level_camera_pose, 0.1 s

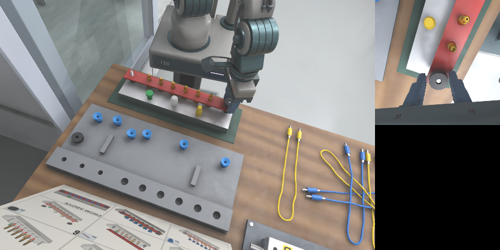R 167 521 400, 0 100 0, -12 0 99, 37. Camera 588, 8 85 52, 100 -9 0
R542630350500600500488500599037

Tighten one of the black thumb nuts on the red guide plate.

R542630350501600500442500581037
